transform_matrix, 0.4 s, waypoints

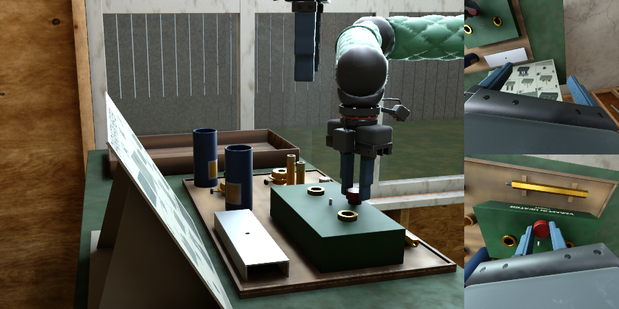R 657 285 93, 0 1 -100, -71 71 1, 31. L 730 559 333, 0 0 -100, 0 100 0, 110. Camera 690 1215 388, 19 -95 -24, -98 -20 -1
right matrix: -0.707 -0.707 -0.002 0.657 -0.707 0.707 0.008 0.285 -0.004 0.007 -1.000 0.093; gripper: 0.031
left matrix: -1.000 -0.001 -0.002 0.730 -0.001 1.000 -0.001 0.559 0.002 -0.001 -1.000 0.333; gripper: 0.110

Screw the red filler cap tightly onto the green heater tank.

right matrix: -0.716 -0.698 0.002 0.658 -0.698 0.716 0.003 0.285 -0.003 0.001 -1.000 0.086; gripper: 0.021
left matrix: -1.000 -0.001 -0.001 0.730 -0.001 1.000 0.000 0.559 0.001 0.000 -1.000 0.333
